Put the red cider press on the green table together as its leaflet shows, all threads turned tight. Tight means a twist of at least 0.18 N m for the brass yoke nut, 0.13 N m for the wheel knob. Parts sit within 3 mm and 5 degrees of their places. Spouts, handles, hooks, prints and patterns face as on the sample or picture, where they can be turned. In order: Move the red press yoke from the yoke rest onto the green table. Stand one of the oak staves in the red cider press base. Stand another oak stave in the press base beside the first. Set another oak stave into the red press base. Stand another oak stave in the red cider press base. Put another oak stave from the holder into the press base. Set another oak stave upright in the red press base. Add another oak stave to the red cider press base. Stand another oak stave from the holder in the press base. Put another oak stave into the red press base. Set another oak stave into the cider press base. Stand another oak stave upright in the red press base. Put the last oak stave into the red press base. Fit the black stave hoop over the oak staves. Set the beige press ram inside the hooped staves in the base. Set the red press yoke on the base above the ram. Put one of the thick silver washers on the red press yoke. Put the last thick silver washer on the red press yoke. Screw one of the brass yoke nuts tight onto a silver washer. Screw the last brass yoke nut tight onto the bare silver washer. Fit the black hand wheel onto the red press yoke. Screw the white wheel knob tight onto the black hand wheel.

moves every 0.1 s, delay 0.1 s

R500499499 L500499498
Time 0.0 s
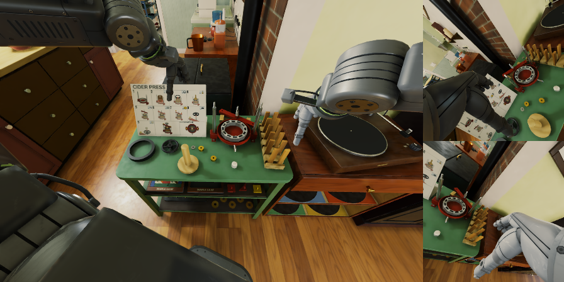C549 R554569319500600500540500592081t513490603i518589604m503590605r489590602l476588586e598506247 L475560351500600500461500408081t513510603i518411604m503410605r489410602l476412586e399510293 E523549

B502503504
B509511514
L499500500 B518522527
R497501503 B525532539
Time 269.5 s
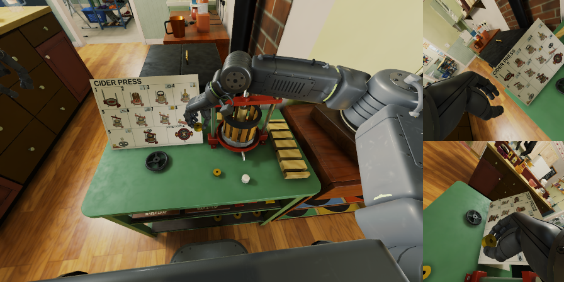C551 R489585336500600500402500520021t513523604i518558605m503556605r489553603l477554592e583547309 L389550328500600500489500401020t512477605i520445606m505444605r492467556l482467550e369541241 E494552

R528455546500480500500
R528464546500482500500e482486506
R523477538500485501500e483485505
R516493524e491488502
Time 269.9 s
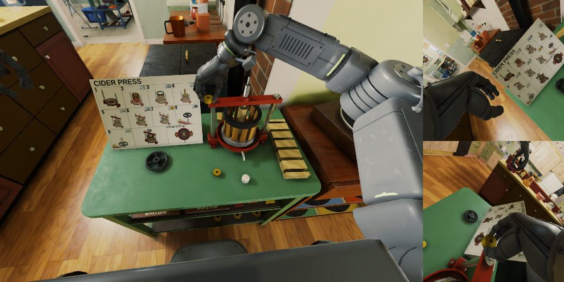C551 R498570350500600499400500498021t513523604i518558605m503556605r489553603l477554592e579544310 L389550328500600500489500401020t512477605i520445606m505444605r492467556l482467550e369541241 E494552

R509503512501495500500e495494501
R505506504e498495500
R503504501e499497500
Re499498500
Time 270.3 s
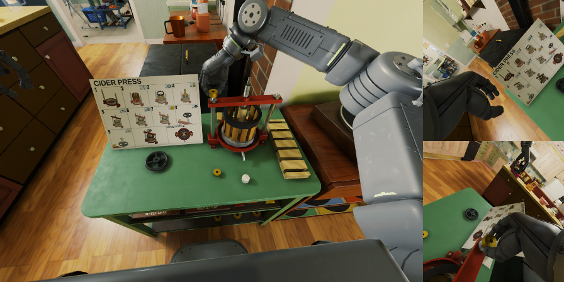C551 R501571355500600500400500492021t513523604i518558605m503556605r489553603l477554592e577540310 L389550328500600500489500401020t512477605i520445606m505444605r492467556l482467550e369541241 E494552

hold
Rt500511497
hold
hold
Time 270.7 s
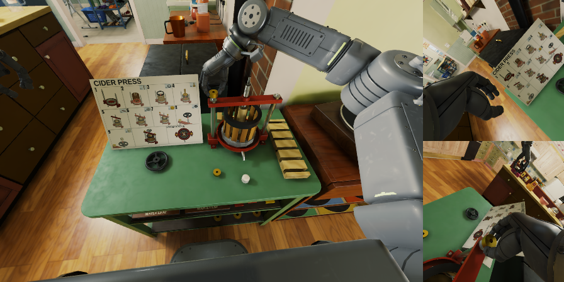C551 R501571355500600500400500492021t513523604i518558605m503556605r489553603l477554592e577540310 L389550328500600500489500401020t512477605i520445606m505444605r492467556l482467550e369541241 E494552

R501502500500500501500
R501504500
R501504500
R501502500500500501500
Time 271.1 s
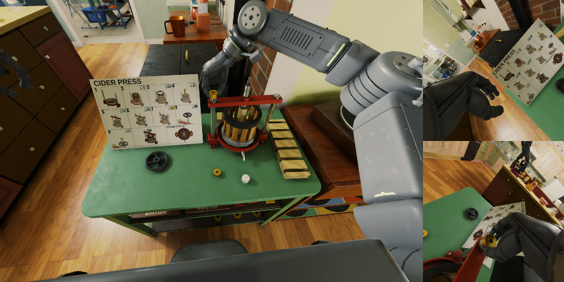C551 R501572356499600500400499492021t512523604i518558605m503556605r489553603l477554592e577540310 L389550328500600500489500401020t512477605i520445606m505444605r492467556l482467550e369541241 E494552

R501502499
R501503499
R501504499
R501504499
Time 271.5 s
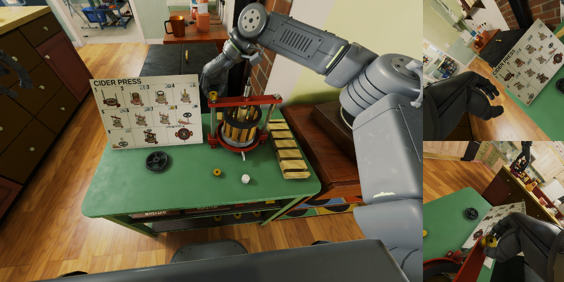C551 R501573356499600500400499492021t512523604i518558605m503556605r489553603l477554592e578541310 L389550328500600500489500401020t512477605i520445606m505444605r492467556l482467550e369541241 E494552

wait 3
R501499499
hold
hold
R498501499t501505499i500496499m500498499
R495502498501500499500t500499500i500499500m500499500
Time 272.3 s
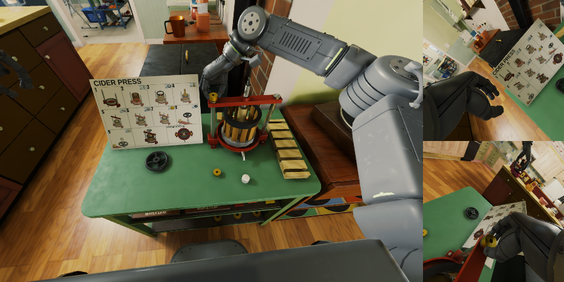C551 R501574356499600500400499492021t512523604i518558605m503556605r489553603l477554592e578542310 L389550328500600500489500401020t512477605i520445606m505444605r492467556l482467550e369541241 E494552

R494503498i500501500m500501500r500501500l500501500
R495502498t500500499i500503500m500503500r500502500l500502500
R495502498t500501499i500504500m500504500r500503500l500503500
R495501498t500501500i500504500m500504500r500504500l500504500
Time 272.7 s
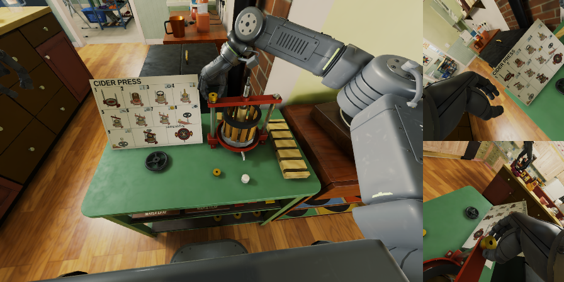C551 R499575356500600500400500492027t512518604i518558605m503557605r489554603l477555592e576542311 L389550328500600500489500401020t512477605i520445606m505444605r492467556l482467550e369541241 E494552

R494501493t501496500i500508500m500508500r500510500l500512500
R492501488t501496500i500505500r500510500
R489501485m500505501r500509499l500508500
R487501486t502501500
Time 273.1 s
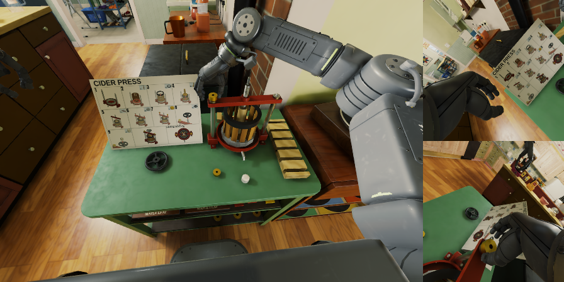C551 R498575354500600500400500492042t511510604i518566605m503564604r489563603l477566592e576542311 L389550328500600500489500401020t512477605i520445606m505444605r492467556l482467550e369541241 E494552

R484500492t502504500
R483500500t501506500
R486500507t499508500e483496505
R490501512t496509500e483498505
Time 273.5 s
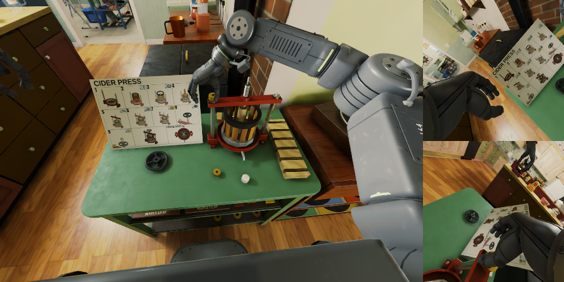C551 R493575352500600500400500492047t517506604i518566605m503566605r489567602l477568592e574542312 L389550328500600500489500401020t512477605i520445606m505444605r492467556l482467550e369541241 E494552

R496501515t492508500
R502501517
R509501515500499500500t489498500
R514501510t492494501
